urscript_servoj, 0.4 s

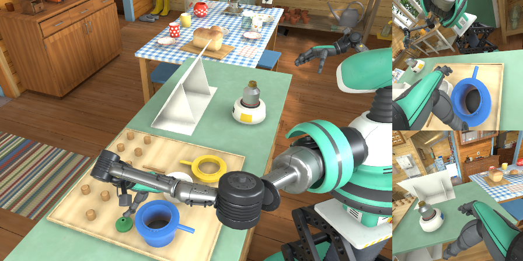R joints 76 40 -30 67 -78 80 -172, 636 -200 201, -28 71 -65, 92 39 4, 96, tips 15 -12 123, 21 106 124, 4 106 125, -13 107 122, -28 104 102. L joints 75 120 -74 74 133 -110 -126, 174 636 128, -2 1 -100, -8 100 1, 96, tips 15 36 106, 21 -130 107, 4 -130 108, -13 -131 104, -31 -125 84. Torso joints 166. Base. Camera -385 715 858, 73 -27 -63, -35 -94 0
servoj([1.3184, 0.7044, -0.5320, 1.1678, -1.3664, 1.3999, -3.0081]) # right
rq_move(0) # right
set_thumb([0.015, -0.012, 0.123]) # right
set_index([0.021, 0.106, 0.124]) # right
set_middle([0.004, 0.106, 0.125]) # right
set_ring([-0.013, 0.107, 0.122]) # right
set_little([-0.028, 0.104, 0.102]) # right
servoj([1.3158, 2.0905, -1.2881, 1.2836, 2.3284, -1.9174, -2.1942]) # left
rq_move(0) # left
set_thumb([0.015, 0.036, 0.106]) # left
set_index([0.021, -0.130, 0.107]) # left
set_middle([0.004, -0.130, 0.108]) # left
set_ring([-0.013, -0.131, 0.104]) # left
set_little([-0.031, -0.125, 0.084]) # left
set_torso([0.166])
set_base([0.000, 0.000, 0.0000])

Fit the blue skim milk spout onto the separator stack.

servoj([1.3399, 2.0913, -1.4088, 1.3022, 2.3268, -1.8337, -2.2543]) # left
set_index([0.021, -0.129, 0.107]) # left
set_middle([0.004, -0.130, 0.109]) # left
set_little([-0.031, -0.125, 0.083]) # left
